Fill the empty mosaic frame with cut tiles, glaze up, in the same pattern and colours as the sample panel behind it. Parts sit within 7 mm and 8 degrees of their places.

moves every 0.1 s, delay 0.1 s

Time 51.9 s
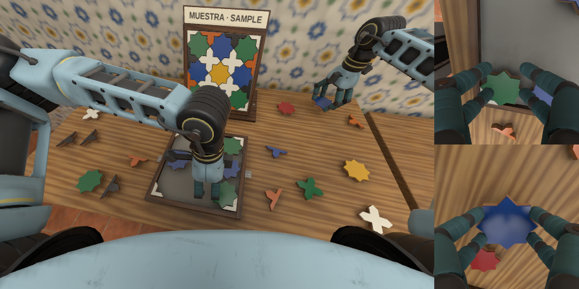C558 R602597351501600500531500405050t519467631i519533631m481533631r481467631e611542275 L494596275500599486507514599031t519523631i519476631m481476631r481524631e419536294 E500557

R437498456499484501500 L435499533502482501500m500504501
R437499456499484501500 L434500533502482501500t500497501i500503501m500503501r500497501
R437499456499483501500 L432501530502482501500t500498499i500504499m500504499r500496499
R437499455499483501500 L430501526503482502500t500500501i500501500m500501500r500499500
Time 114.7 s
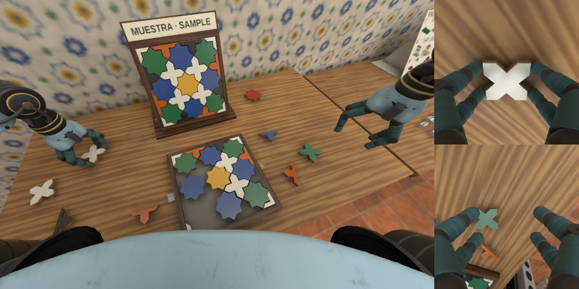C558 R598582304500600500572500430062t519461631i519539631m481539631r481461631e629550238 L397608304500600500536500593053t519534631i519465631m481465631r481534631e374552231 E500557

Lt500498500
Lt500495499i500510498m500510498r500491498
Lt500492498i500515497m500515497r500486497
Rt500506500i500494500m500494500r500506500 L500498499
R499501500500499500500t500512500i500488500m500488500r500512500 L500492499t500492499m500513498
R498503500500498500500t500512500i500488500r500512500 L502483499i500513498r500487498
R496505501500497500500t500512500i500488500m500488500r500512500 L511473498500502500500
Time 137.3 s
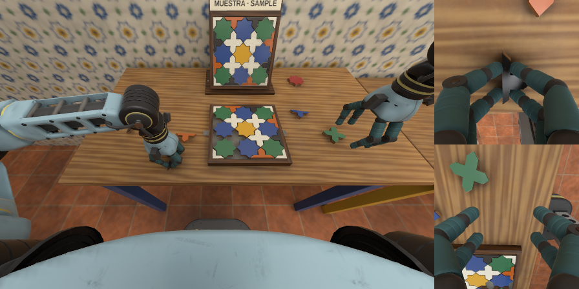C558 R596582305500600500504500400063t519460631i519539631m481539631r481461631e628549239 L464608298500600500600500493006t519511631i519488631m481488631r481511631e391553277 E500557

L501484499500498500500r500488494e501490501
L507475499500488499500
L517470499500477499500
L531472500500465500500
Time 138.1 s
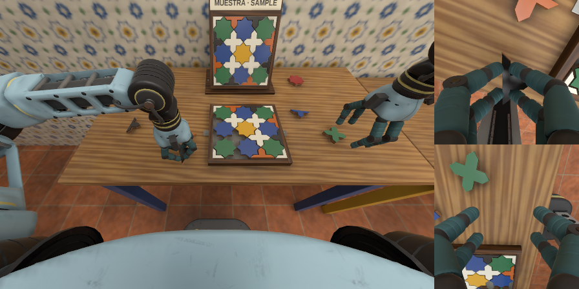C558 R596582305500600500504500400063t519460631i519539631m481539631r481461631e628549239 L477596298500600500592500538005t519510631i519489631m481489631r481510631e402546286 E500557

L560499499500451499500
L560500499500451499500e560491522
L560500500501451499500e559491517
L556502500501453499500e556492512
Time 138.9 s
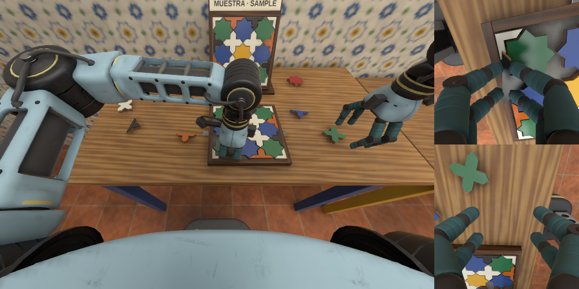C558 R596582305500600500504500400063t519460631i519539631m481539631r481461631e628549239 L513597298499600500515500599005t519510631i519489631m481489631r481510631e437541299 E500557

hold
hold
hold
hold
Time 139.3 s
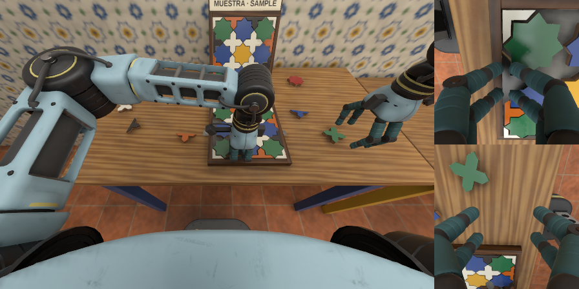C558 R596582305500600500504500400063t519460631i519539631m481539631r481461631e628549239 L517599298500600500500500600005t519510631i519489631m481489631r481510631e441542299 E500557

L499503500
L498506500
L498508499
L498507499
L499505499
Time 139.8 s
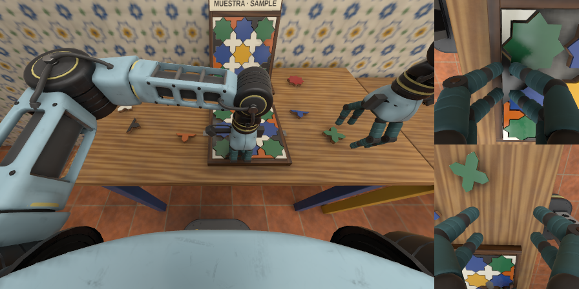C558 R596582305500600500504500400063t519460631i519539631m481539631r481461631e628549239 L517601298500600500500500600005t519510631i519489631m481489631r481510631e441543299 E500557

L499504499t500495498i500510496m500510496r500491497
Lt500498499i500503499m500503499r500497499
Lt500501500i500499500m500499500r500501500
Lt500503500i500497500m500497500r500503500
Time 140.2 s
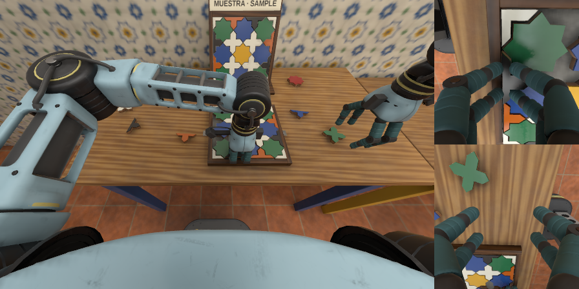C558 R596582305500600500504500400063t519460631i519539631m481539631r481461631e628549239 L517602298500600500500500600006t519511631i519489631m481489631r481511631e441543299 E500557

Lt500504500i500495500m500496500r500505500
hold
Lt500502500i500498500
Lr500502500
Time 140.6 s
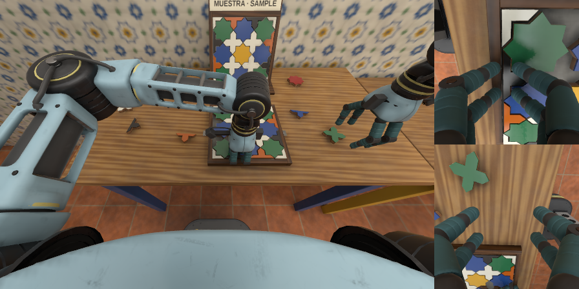C558 R596582305500600500504500400063t519460631i519539631m481539631r481461631e628549239 L517602298500600500500500600014t519514631i519484631m481485631r481515631e441543299 E500557

L499498499
L499492499
L499485500500501500500t500502500i500498500m500498500r500501500
L494483502500511500500r500501500
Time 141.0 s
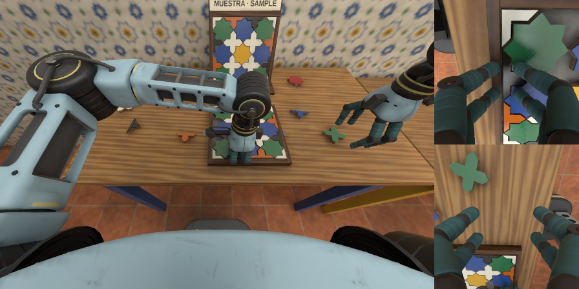C558 R596582305500600500504500400063t519460631i519539631m481539631r481461631e628549239 L517602298500600500500500600016t519515631i519484631m481484631r481516631e441543299 E500557

L489486505500523500500t500502500r500501500
L483490508500534500500r500501500
L478493510500542500500
L476496511500546500500
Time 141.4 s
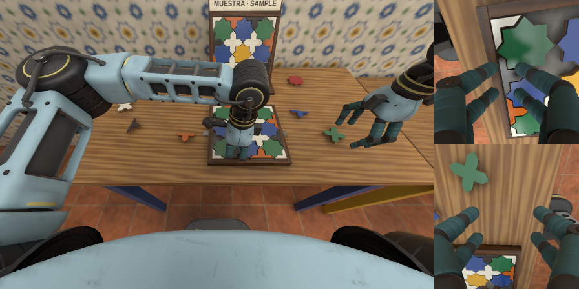C558 R596582305500600500504500400063t519460631i519539631m481539631r481461631e628549239 L515597300500600500520500598020t519518631i519482631m481482631r481517631e438542299 E500557

L475497512501548500500
L474498513501548500500
L474499513500548500500
L474500512500548500500
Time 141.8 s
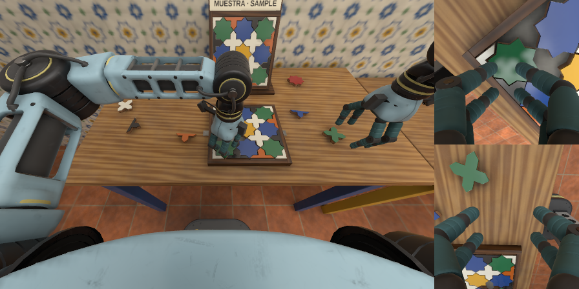C558 R596582305500600500504500400063t519460631i519539631m481539631r481461631e628549239 L507596304500600500566500576020t519518631i519482631m481482631r481518631e431543298 E500557

L474500512500549500500
L474500512500549500500
L475499512500549500500
L475499513500548500500
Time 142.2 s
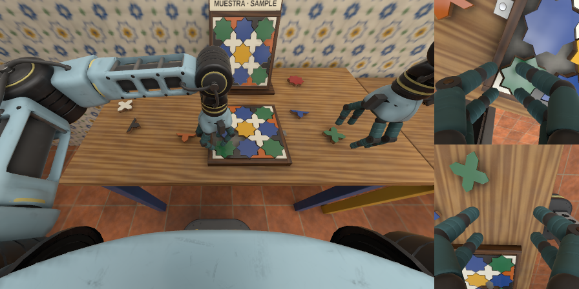C558 R596582305500600500504500400063t519460631i519539631m481539631r481461631e628549239 L499596308501600500595500531020t519518631i519482631m481482631r481518631e423545297 E500557

L475499513501548500500
L474500513501548500500
L474500512501549501500
L474500512500549501500
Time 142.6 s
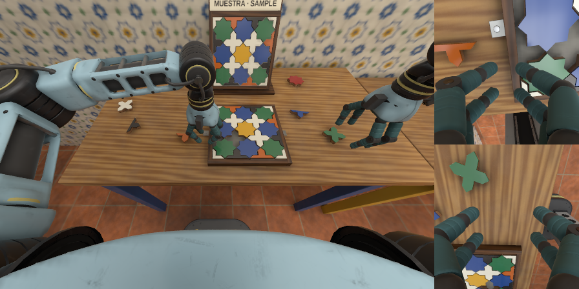C558 R596582305500600500504500400063t519460631i519539631m481539631r481461631e628549239 L491596313501600500598499479020t519518631i519482631m481482631r481518631e417547295 E500557

L474500513500549500500
L474501513500548500500
L475502513500548500500e485500492
L475504512501549500500
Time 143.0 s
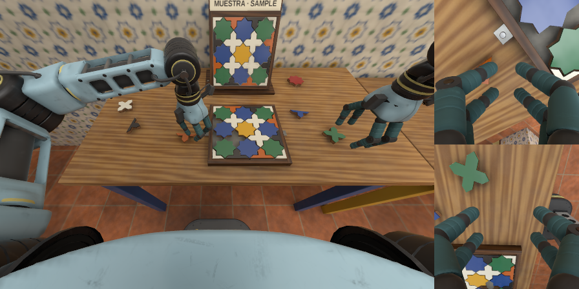C558 R596582305500600500504500400063t519460631i519539631m481539631r481461631e628549239 L483596317500600500573500431020t519518631i519482631m481482631r481518631e411548292 E500557

L476506512501548500500
L479510510500546500500
L482512508500542500500
L487513505500535500500
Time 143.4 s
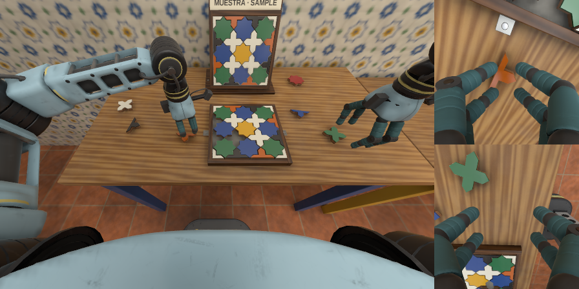C558 R596582305500600500504500400063t519460631i519539631m481539631r481461631e628549239 L476597321500600500528500404020t519518631i519482631m481482631r481518631e406548290 E500557

L492511503500527500500
L495508501
L498504500500508501500
hold
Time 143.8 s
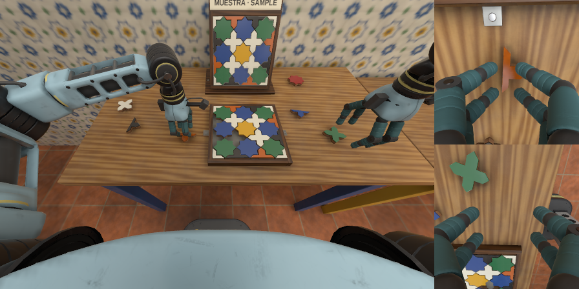C558 R596582305500600500504500400063t519460631i519539631m481539631r481461631e628549239 L473601323500600500495500400020t519518631i519482631m481482631r481518631e404551289 E500557

hold
hold
L500505499
L500511498
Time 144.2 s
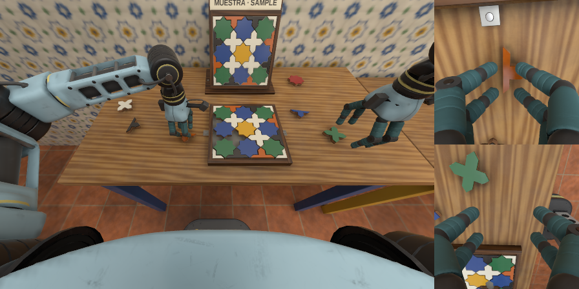C558 R596582305500600500504500400063t519460631i519539631m481539631r481461631e628549239 L473602323500600500493500400020t519518631i519482631m481482631r481518631e405551289 E500557

L500514498
L500513498501501499500
L500510499
L499507499t500495500i500506500m500506500r500495500
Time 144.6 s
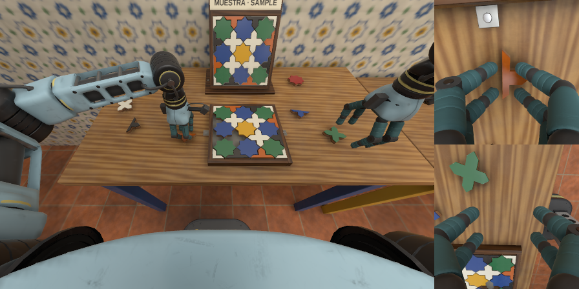C558 R596582305500600500504500400063t519460631i519539631m481539631r481461631e628549239 L473605323500600500493500400020t519518631i519482631m481482631r481518631e405552289 E500557

L499504499500500500500
Lt500495500i500506500m500506500r500495500
Lt500495500i500506500m500506500r500495500
Lt500495500i500506500m500506500r500495500
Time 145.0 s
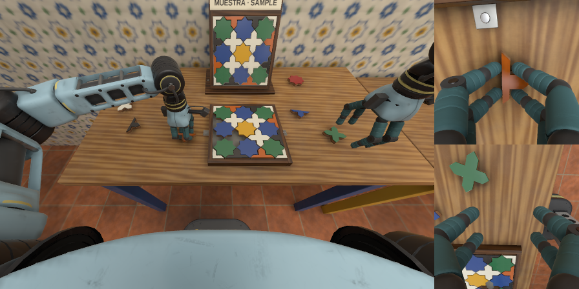C558 R596582305500600500504500400063t519460631i519539631m481539631r481461631e628549239 L473607323500600500492500400010t519513631i519487631m481487631r481513631e404553289 E500557

Lt500499499i500503499m500502499r500498499
Lt500496498i500507496m500507496r500494497
Lt500493497i500512494m500512494r500489495
L500499499t500491496i500514493m500514493r500487494
L500492499i500513494m500513494
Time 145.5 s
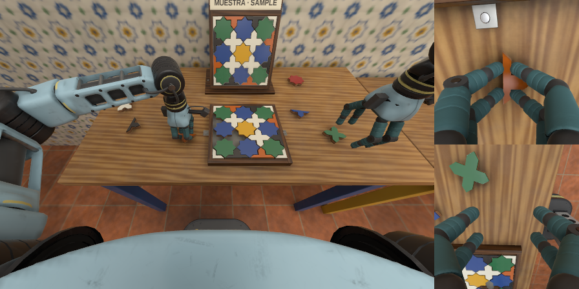C558 R596582305500600500504500400063t519460631i519539631m481539631r481461631e628549239 L473607323500600500492500400006t519511631i519489631m481490631r481512631e404553289 E500557

L500484499500498500500
L502479499500488500500
L505477498500476500500
L512478496500465500500
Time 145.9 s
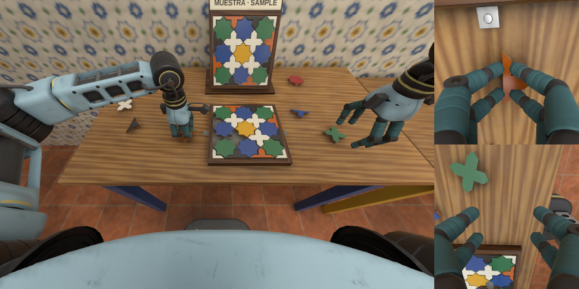C558 R596582305500600500504500400063t519460631i519539631m481539631r481461631e628549239 L473604323500600500495500400005t519511631i519490631m481490631r481511631e405552289 E500557

L518479495500457500500
L524483493500453500500
L527488493500451500500e521491511
L529493492500450500500e523491511
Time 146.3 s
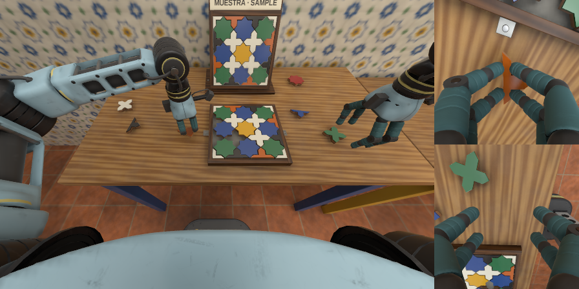C558 R596582305500600500504500400063t519460631i519539631m481539631r481461631e628549239 L478597322500600500537500407005t519511631i519490631m481490631r481511631e409549291 E500557

L530496492501450500500
L531499492501450500500
L531501492501451499500
L529503492500453499500
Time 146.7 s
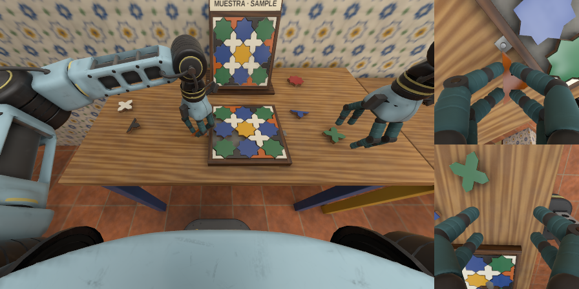C558 R596582305500600500504500400063t519460631i519539631m481539631r481461631e628549239 L488596319499600500580501440005t519511631i519490631m481490631r481511631e416547295 E500557

L525505493500457499500
L519506494500465499500
L513507495500473500500
L507505497500483500500
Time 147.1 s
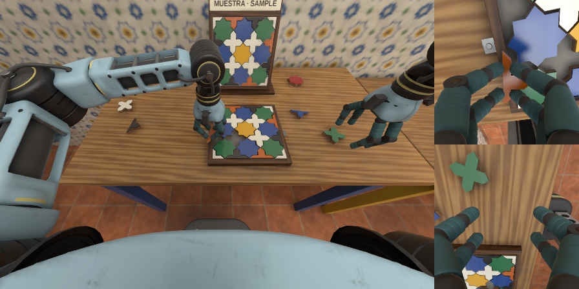C558 R596582305500600500504500400063t519460631i519539631m481539631r481461631e628549239 L497598317500600500599500485005t519511631i519490631m481490631r481511631e423547297 E500557

L503503498
hold
L500500499501499499500
hold
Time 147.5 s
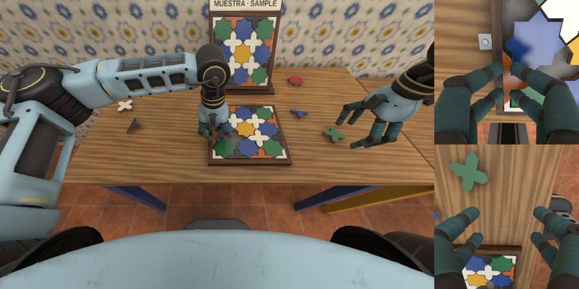C558 R596582305500600500504500400063t519460631i519539631m481539631r481461631e628549239 L499599317500600500600500500005t519511631i519490631m481490631r481511631e425547298 E500557

hold
L499499499500500500500
hold
L499500499
L499503499
L499506500500501500500
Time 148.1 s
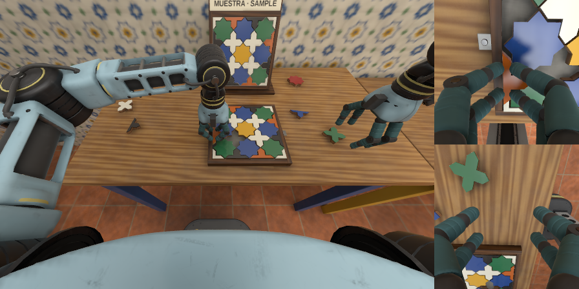C558 R596582305500600500504500400063t519460631i519539631m481539631r481461631e628549239 L499599317500600500600500500005t519511631i519490631m481490631r481511631e425547298 E500557

L499507500
L499507500
L499505499
L499504499t500494498i500509496m500509496r500490496
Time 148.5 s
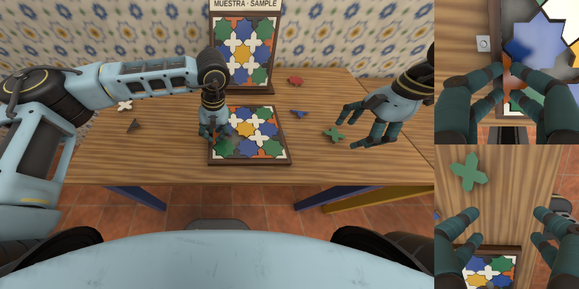C558 R596582305500600500504500400063t519460631i519539631m481539631r481461631e628549239 L499601317500600500600500499005t519511631i519490631m481490631r481511631e425548298 E500557

Lt500498499i500503499m500503499r500497499
Lt500501500i500499500m500499500r500501500
Lt500503500i500497500m500497500r500503500
Lt500504500i500496500m500496500r500504500
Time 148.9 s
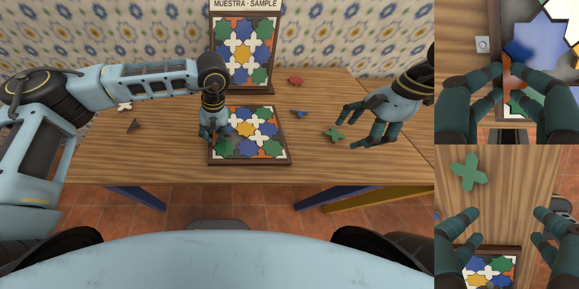C558 R596582305500600500504500400063t519460631i519539631m481539631r481461631e628549239 L499602317500600500600500499007t519512631i519488631m481489631r481512631e425549298 E500557

hold
Li500497500m500497500
Lt500501500
L499498499
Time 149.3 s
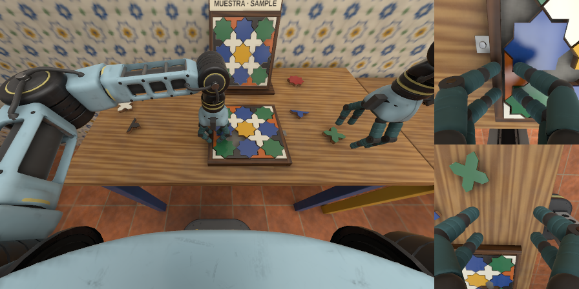C558 R596582305500600500504500400063t519460631i519539631m481539631r481461631e628549239 L499602317500600500600500499015t519516631i519484631m481485631r481516631e425549298 E500557

L499491499m500499500
L497484500t500502500i500498500m500498500r500502500
L483482503500501500500
L465484506
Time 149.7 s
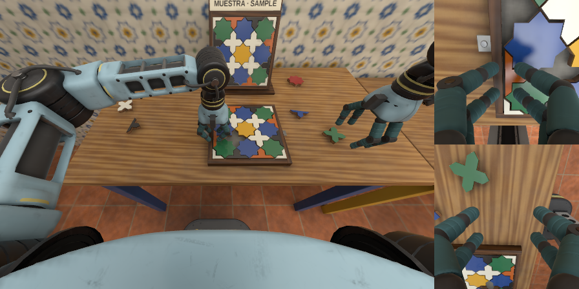C558 R596582305500600500504500400063t519460631i519539631m481539631r481461631e628549239 L499599317500600500600500499018t519517631i519483631m481483631r481517631e425548298 E500557

L447489510500502500500
L435494513500503500500
L429497515500503500500
L426499515500503501500
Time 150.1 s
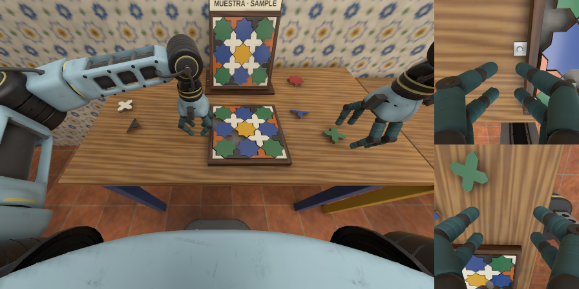C558 R596582305500600500504500400063t519460631i519539631m481539631r481461631e628549239 L483596321501600500600499497020t519518631i519482631m481482631r481518631e413547294 E500557

L425500515500503501500
L425500515500503501500
L425500515500503501500e463501467
L425500515500503501500e468500468
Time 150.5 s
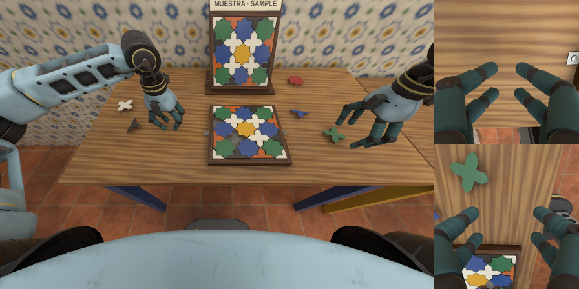C558 R596582305500600500504500400063t519460631i519539631m481539631r481461631e628549239 L459596326501600500600499493020t519518631i519482631m481482631r481518631e398548284 E500557

L425500515500503501500e472501469
L426501515500503500500e477502472
L431504514500503500500
L438509513500503501500
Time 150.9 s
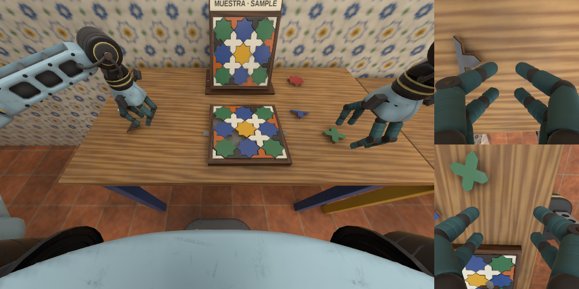C558 R596582305500600500504500400063t519460631i519539631m481539631r481461631e628549239 L436596332501600500599499490020t519518631i519482631m481482631r481518631e388549273 E500557

L453515509
L468518506500502501500
L483515503
L492508501
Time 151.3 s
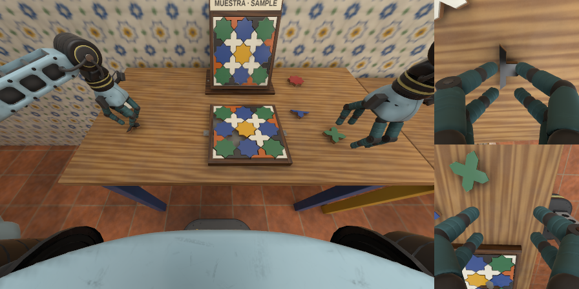C558 R596582305500600500504500400063t519460631i519539631m481539631r481461631e629549239 L421600335500600500599499487020t519518631i519482631m481482631r481518631e384550268 E500557

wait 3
L500500499
hold
L500503499
L501509499
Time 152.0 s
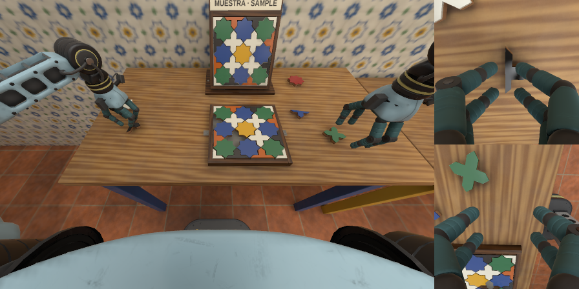C558 R596582305500600500504500400063t519460631i519539631m481539631r481461631e628549239 L420602335500600500599500487020t519518631i519482631m481482631r481518631e384551268 E500557

L502513499
L502514499
L501512499500501500500
L501508498
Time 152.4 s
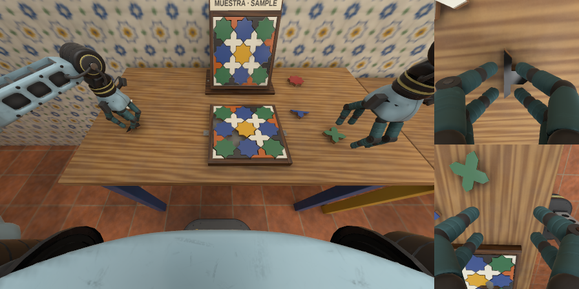C558 R596582305500600500504500400063t519460631i519539631m481539631r481461631e628549239 L420605335500600500599500487020t519518631i519482631m481482631r481518631e384552268 E500557

L500505499
hold
hold
hold
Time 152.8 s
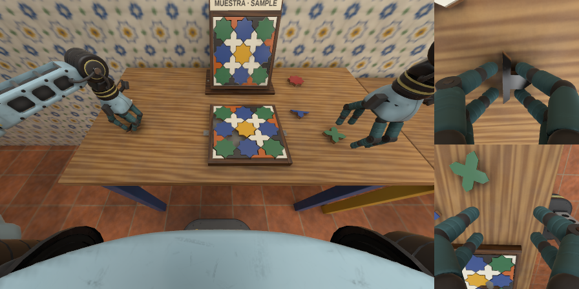C558 R596582305500600500504500400063t519460631i519539631m481539631r481461631e628549239 L420608335500600500599500486020t519518631i519482631m481482631r481518631e384553268 E500557

Lt500496500i500505500m500505500r500495500
hold
Lt500496500i500505500m500505500r500495500
Lt500496500i500505500m500505500r500495500
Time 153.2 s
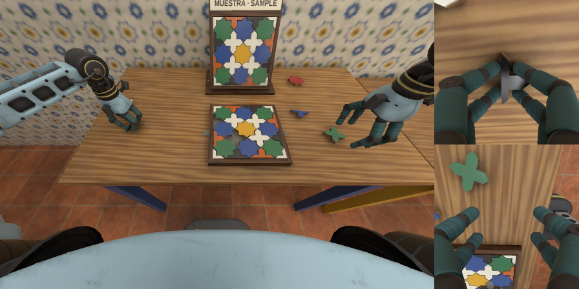C558 R596582305500600500504500400063t519460631i519539631m481539631r481461631e628549239 L420608335500600500599500486013t519515631i519486631m481486631r481514631e384553268 E500557

Lt500496500i500506500m500505500r500495500
Lt500495500i500506500m500506500r500495500
Lt500499499i500503498m500504498r500496498
Lt500496498i500508496m500508496r500492496
L500500499t500493496i500513493m500513493r500487493
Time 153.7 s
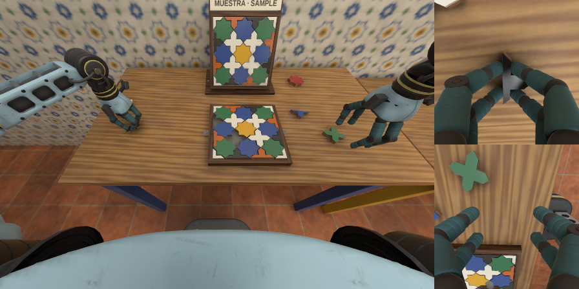C558 R596582305500600500504500400063t519460631i519539631m481539631r481461631e628549239 L420608335500600500599500486007t519512631i519489632m481489632r481512632e384553268 E500557

Lt500492497i500513494m500513494r500487494
L500495499
L500488499i500512495
L506478499501499500500
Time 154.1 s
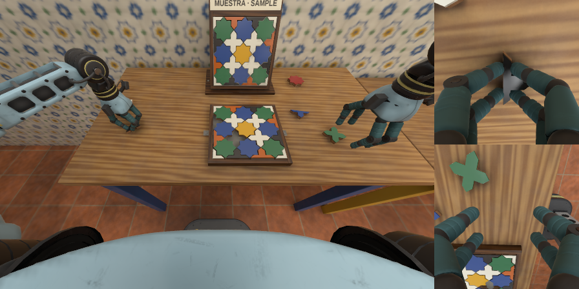C558 R596582305500600500504500400063t519460631i519539631m481539631r481461631e628549239 L420608335500600500599500486005t519511631i519490631m481490631r481511631e384553268 E500557

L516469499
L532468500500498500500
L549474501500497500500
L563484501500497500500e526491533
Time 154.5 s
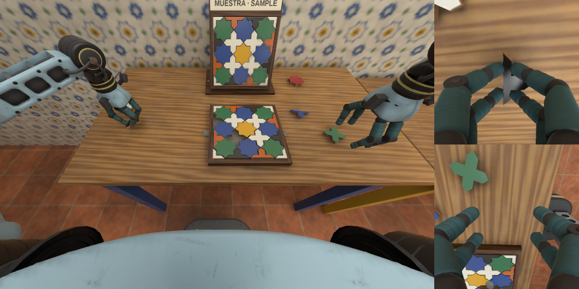C558 R596582305500600500504500400063t519460631i519539631m481539631r481461631e629549239 L424600335500600501599500487005t519511631i519490631m481490631r481511631e385551269 E500557

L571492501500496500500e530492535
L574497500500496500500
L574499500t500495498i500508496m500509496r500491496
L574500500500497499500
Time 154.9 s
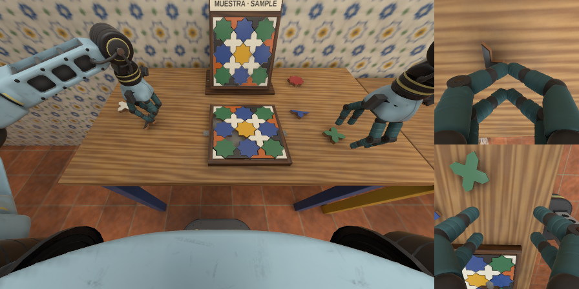C558 R596582305500600500504500400063t519460631i519539631m481539631r481461631e628549239 L445596336499600500600501491000t519507629i519495629m481494629r481506629e394548280 E500557

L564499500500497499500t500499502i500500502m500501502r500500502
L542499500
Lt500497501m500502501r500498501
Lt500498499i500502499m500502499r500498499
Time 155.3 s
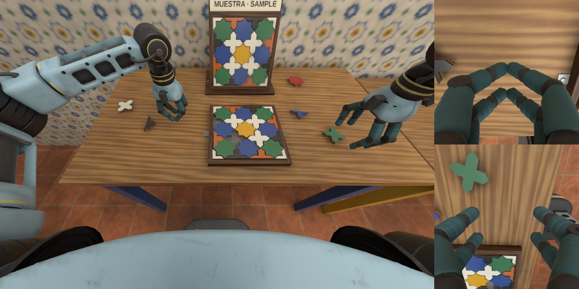C558 R596583305500600500504500400063t519460631i519539631m481539631r481461631e628549239 L466596336499600500600501494000t519508631i519494631m481494631r481508631e406548289 E500557

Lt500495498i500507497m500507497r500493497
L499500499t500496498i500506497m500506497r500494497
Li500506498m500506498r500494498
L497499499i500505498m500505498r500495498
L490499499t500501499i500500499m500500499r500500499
